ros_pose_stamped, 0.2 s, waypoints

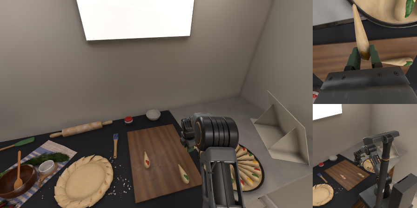R 574 -86 68, 3 -13 -99, -97 -25 0, 27. Base. Camera 29 158 739, 84 -8 -54, -9 -100 0
pose: {position: {x: 0.5739, y: -0.0858, z: 0.0679}, orientation: {x: 0.788, y: -0.613, z: 0.050, w: 0.042}}
gripper: {position: 0.0274}
base: {forward: 0.0000, left: 0.0000, turn_left: 0.000}

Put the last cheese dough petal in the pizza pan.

pose: {position: {x: 0.5582, y: -0.1444, z: 0.0659}, orientation: {x: 0.679, y: -0.731, z: 0.041, w: 0.055}}
gripper: {position: 0.0257}
